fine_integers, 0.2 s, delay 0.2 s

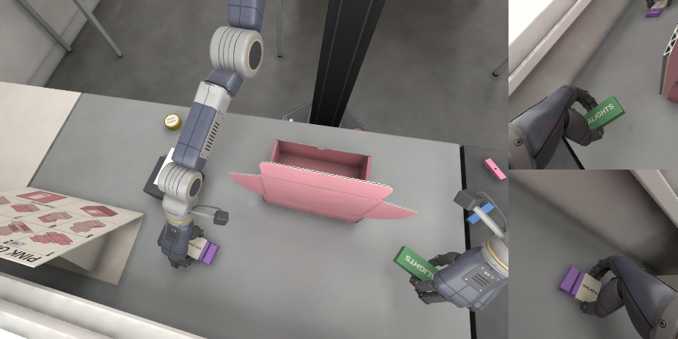R 722 -273 17, 1 0 -100, 99 -16 1, 47, tips 15 11 125, 24 73 125, 6 74 125, -9 40 58, -21 40 53. L 634 252 86, -6 -4 -100, -89 46 4, 36, tips 14 -21 124, 24 -72 125, 7 -72 125, -10 -42 56, -22 -41 51. Base. Camera 713 -28 682, -34 -21 -92, -28 95 -11
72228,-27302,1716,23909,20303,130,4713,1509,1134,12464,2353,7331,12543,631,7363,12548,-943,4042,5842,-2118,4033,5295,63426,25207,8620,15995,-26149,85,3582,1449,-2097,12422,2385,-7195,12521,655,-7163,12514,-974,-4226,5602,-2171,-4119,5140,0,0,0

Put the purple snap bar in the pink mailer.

70461,-27392,8382,23409,20890,201,3213,1617,2485,12269,2265,6676,12438,604,6764,12335,-1043,4142,5708,-2095,4073,5245,55112,25026,10408,14285,-27431,6,2101,1572,-3417,12150,2287,-6378,12359,620,-6594,12292,-985,-4208,5631,-2111,-4062,5197,6,3,-4
